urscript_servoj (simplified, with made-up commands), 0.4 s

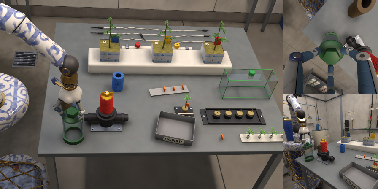R joints 29 14 8 118 -3 49 -31, 414 -145 168, 0 0 -100, 98 20 0, 58, tips 0 -37 146, 32 18 147, -32 18 147. Torso joints 588. Base. Camera 401 -1164 1326, 20 67 -72, 98 -19 9
servoj([0.5082, 0.2445, 0.1359, 2.0513, -0.0482, 0.8506, -0.5458])
rq_move(151)
set_thumb([0.000, -0.037, 0.146])
set_index([0.032, 0.018, 0.147])
set_middle([-0.032, 0.018, 0.147])
set_torso([0.588])
set_base([0.000, 0.000, 0.0000])

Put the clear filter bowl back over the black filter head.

servoj([0.5078, 0.2449, 0.1357, 2.0549, -0.0488, 0.8446, -0.5455])
rq_move(161)
set_thumb([0.000, -0.034, 0.146])
set_index([0.029, 0.016, 0.147])
set_middle([-0.029, 0.017, 0.147])
